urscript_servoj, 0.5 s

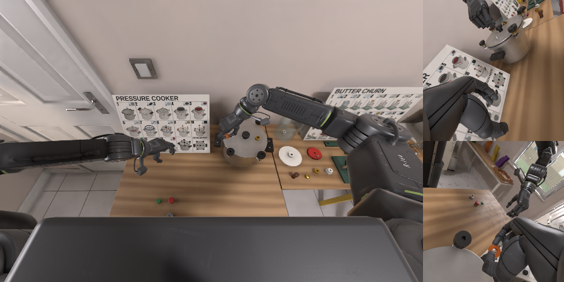R joints 68 40 -80 100 104 -67 -60, 439 -65 197, 0 1 -100, -36 93 1, 6, tips 15 27 90, 15 53 92, 5 38 52, -9 36 47, -18 35 43. L joints 89 71 -125 134 37 -34 42, 375 187 153, 0 0 -100, -72 70 0, 41, tips 12 -13 104, 19 -66 106, 6 -66 105, -8 -34 55, -18 -33 50. Torso joints 872. Base. Head 0 58. Camera 123 1 677, 53 0 -85, 0 -100 0
servoj([1.1808, 0.6971, -1.3913, 1.7373, 1.8151, -1.1711, -1.0421]) # right
rq_move(237) # right
set_thumb([0.015, 0.027, 0.090]) # right
set_index([0.015, 0.053, 0.092]) # right
set_middle([0.005, 0.038, 0.052]) # right
set_ring([-0.009, 0.036, 0.047]) # right
set_little([-0.018, 0.035, 0.043]) # right
servoj([1.5570, 1.2459, -2.1768, 2.3309, 0.6510, -0.5864, 0.7323]) # left
rq_move(125) # left
set_thumb([0.012, -0.013, 0.104]) # left
set_index([0.019, -0.066, 0.106]) # left
set_middle([0.006, -0.066, 0.105]) # left
set_ring([-0.008, -0.034, 0.055]) # left
set_little([-0.018, -0.033, 0.050]) # left
set_torso([0.872])
set_base([0.000, 0.000, 0.0000])
set_head([-0.0014, 1.0121])

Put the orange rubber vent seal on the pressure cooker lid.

servoj([1.1421, 0.6687, -1.3716, 1.5182, 1.8436, -1.2132, -1.2334]) # right
rq_move(255) # right
set_thumb([0.017, 0.039, 0.084]) # right
set_index([0.017, 0.043, 0.087]) # right
set_little([-0.018, 0.034, 0.043]) # right
servoj([1.5568, 1.2469, -2.1769, 2.3322, 0.6502, -0.5870, 0.7324]) # left
rq_move(126) # left
set_thumb([0.012, -0.012, 0.104]) # left
set_ring([-0.008, -0.033, 0.055]) # left
set_base([0.000, 0.000, 0.0002])
